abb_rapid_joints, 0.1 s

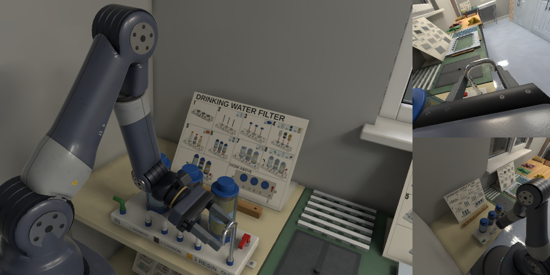R joints 11 42 124 -95 66 164, 332 -258 143, 1 -93 -37, -100 -1 1, 70. Torso joints 465. Base. Camera -217 -490 686, 79 42 -45, 50 -87 6
MoveAbsJ [10.6,42.4,123.7,-95.2,66.1,164.3], vmax, fine, tool0;
g_MoveTo 69.7;
Set_torso [465.2];
Set_base [0.0,0.0,0.0];

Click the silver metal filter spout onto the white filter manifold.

MoveAbsJ [10.8,42.3,123.7,-95.5,65.9,164.8], vmax, fine, tool0;
g_MoveTo 85.7;
Set_base [0.0,0.1,0.0];
